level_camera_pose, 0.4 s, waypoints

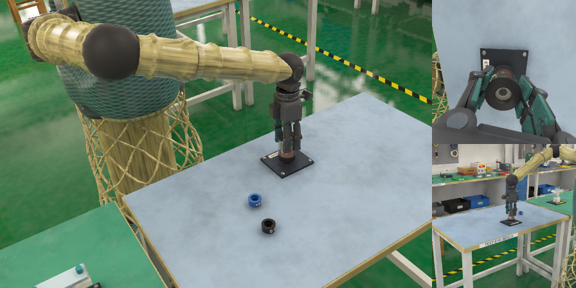R 136 773 1056, 0 100 0, 28 0 -96, 48. Base. Camera 852, -6 59 81, 100 9 0
R534693514500600500528500404048 B500500500

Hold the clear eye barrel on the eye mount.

R534694514499600500447500415041
